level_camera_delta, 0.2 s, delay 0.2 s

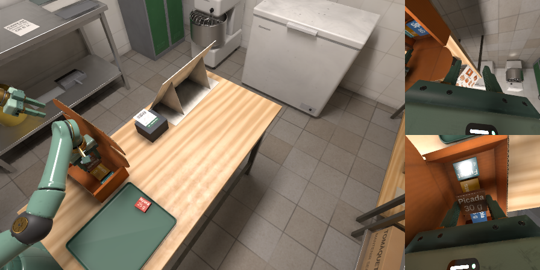R -455 796 439, 0 100 0, -58 0 -81, 59. L -692 706 643, 57 78 25, -40 0 92, 50. Base. Camera 911, 0 81 59, 100 0 0

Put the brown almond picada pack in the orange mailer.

R501521500500500500490 L500500499 B500500500
